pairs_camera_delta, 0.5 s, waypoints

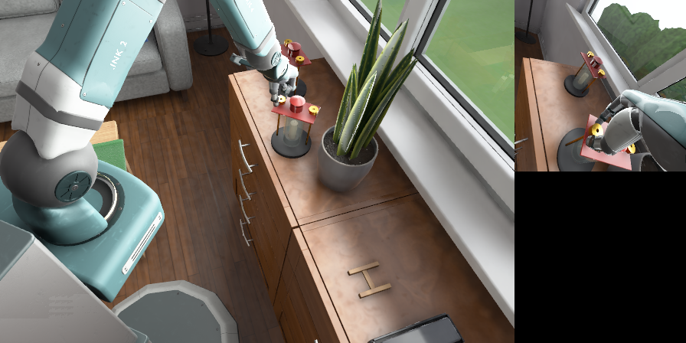R 65 -201 955, -4 61 79, 64 -59 49, 12, tips 15 27 125, 15 65 126, 7 43 70. Base. Camera 810, 3 -59 -80

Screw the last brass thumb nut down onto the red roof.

position x=+0 y=+0 z=+0 grip=-5 thumb thumb_x=-17 thumb_y=+4 thumb_z=+0 index index_x=+17 index_y=-4 index_z=+0 middle middle_x=+0 middle_y=+0 middle_z=-1 | base forward=+0 left=+0 turn_left=+0.0
